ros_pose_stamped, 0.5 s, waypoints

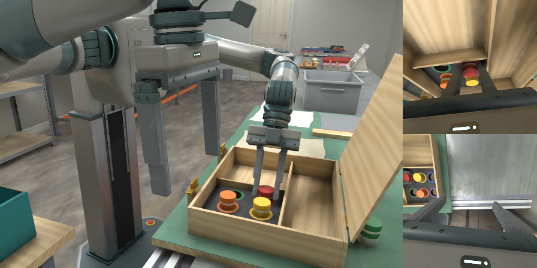R 602 -497 257, 9 0 -100, 0 -100 0, 128. L 624 -181 50, 9 -49 -87, 98 17 0, 39. Base. Camera 809 -829 447, -46 82 -35, 87 50 1
right_pose: {position: {x: 0.6017, y: -0.4972, z: 0.2570}, orientation: {x: -0.999, y: -0.002, z: -0.043, w: 0.001}}
right_gripper: {position: 0.1280}
left_pose: {position: {x: 0.6244, y: -0.1810, z: 0.0499}, orientation: {x: 0.620, y: 0.741, z: -0.166, w: 0.197}}
left_gripper: {position: 0.0386}
base: {forward: 0.0000, left: 0.0000, turn_left: 0.000}

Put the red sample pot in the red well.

right_pose: {position: {x: 0.6016, y: -0.4972, z: 0.2569}, orientation: {x: -0.999, y: -0.002, z: -0.043, w: 0.000}}
left_pose: {position: {x: 0.6239, y: -0.1807, z: 0.0493}, orientation: {x: 0.620, y: 0.740, z: -0.166, w: 0.198}}
left_gripper: {position: 0.0486}
base: {forward: -0.0001, left: 0.0001, turn_left: 0.000}
